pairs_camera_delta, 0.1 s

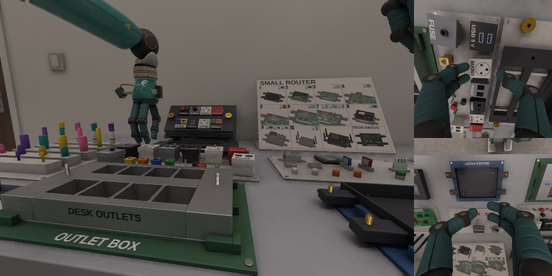R 264 -114 187, 0 99 16, -99 -2 11, 16, tips 0 -18 143, 12 15 144, -12 15 144. L -160 -6 466, 0 99 15, 12 -15 98, 47, tips 0 33 145, 12 -32 146, -12 -32 146. Base. Camera 132, 0 -99 -16

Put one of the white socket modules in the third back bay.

R: position x=+0 y=+0 z=+0 grip=+3 thumb thumb_x=+0 thumb_y=-6 thumb_z=+3 index index_x=+0 index_y=+8 index_z=+3 middle middle_x=+0 middle_y=+8 middle_z=+3 | L: position x=+0 y=+6 z=+1 rotation rx=+0.0 ry=+0.1 rz=+0.0 grip=+4 thumb thumb_x=+0 thumb_y=+2 thumb_z=+0 index index_x=+0 index_y=-2 index_z=+0 middle middle_x=+0 middle_y=-2 middle_z=+0 | base forward=+0 left=+0 turn_left=+0.0
